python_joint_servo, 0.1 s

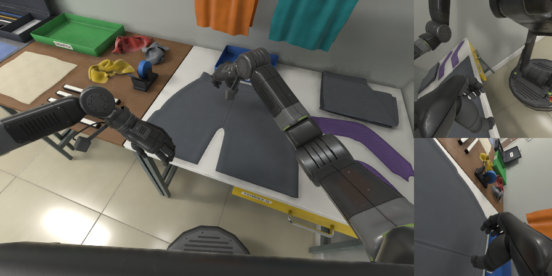R joints 52 6 -38 65 34 -63 -34, 642 -40 919, 32 -19 -93, 52 85 0, 57, tips 15 11 124, 21 83 125, 4 83 125, -12 83 122, -28 86 109. L joints 56 60 -71 114 102 -66 -61, 328 175 918, 0 0 -100, 26 97 0, 57, tips 15 -11 124, 21 -83 125, 4 -83 125, -12 -84 122, -27 -86 109. Torso joints 354. Base. Head 3 56. Camera 67 5 1433, 55 3 -83, 5 -100 0
right.servo_j([0.907, 0.110, -0.666, 1.136, 0.594, -1.092, -0.596])
right.gripper.move(0.057)
right.move_thumb(0.015, 0.011, 0.124)
right.move_index(0.021, 0.083, 0.125)
right.move_middle(0.004, 0.083, 0.125)
right.move_ring(-0.012, 0.083, 0.122)
right.move_little(-0.028, 0.086, 0.109)
left.servo_j([0.976, 1.042, -1.231, 1.988, 1.777, -1.153, -1.065])
left.gripper.move(0.057)
left.move_thumb(0.015, -0.011, 0.124)
left.move_index(0.021, -0.083, 0.125)
left.move_middle(0.004, -0.083, 0.125)
left.move_ring(-0.012, -0.084, 0.122)
left.move_little(-0.027, -0.086, 0.109)
torso.move(0.354)
base.move(0.000, 0.000, 0.000)
head.move(0.052, 0.976)

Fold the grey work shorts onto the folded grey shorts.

right.servo_j([0.904, 0.114, -0.666, 1.146, 0.593, -1.096, -0.593])
right.gripper.move(0.058)
right.move_thumb(0.015, 0.010, 0.124)
right.move_index(0.021, 0.083, 0.126)
right.move_middle(0.004, 0.084, 0.125)
right.move_little(-0.028, 0.086, 0.110)
left.servo_j([0.976, 1.043, -1.231, 1.994, 1.774, -1.151, -1.060])
left.gripper.move(0.058)
left.move_thumb(0.015, -0.010, 0.124)
left.move_index(0.021, -0.083, 0.126)
left.move_middle(0.004, -0.084, 0.125)
left.move_ring(-0.012, -0.083, 0.122)
left.move_little(-0.028, -0.087, 0.110)
base.move(0.050, 0.032, 0.000)
